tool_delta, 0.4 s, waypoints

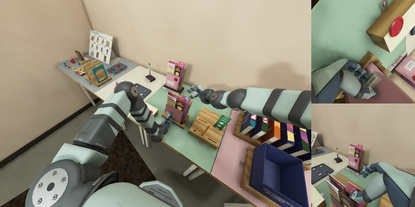R 173 408 423, -57 75 34, 47 -4 88, 50, tips 12 8 104, 20 70 105, 5 71 105, -9 34 55. L 94 616 428, 51 -19 84, -8 -98 -18, 24, tips 12 -7 105, 17 -45 102, 3 -43 101, -9 -46 97. Base. Camera 673, 0 75 66, 100 0 0

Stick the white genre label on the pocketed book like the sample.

R499501499500499500501t500500500i500500500m500500500r500500499 L485509507499499501504t500500500i500496502m500496503r500498501 B500500500
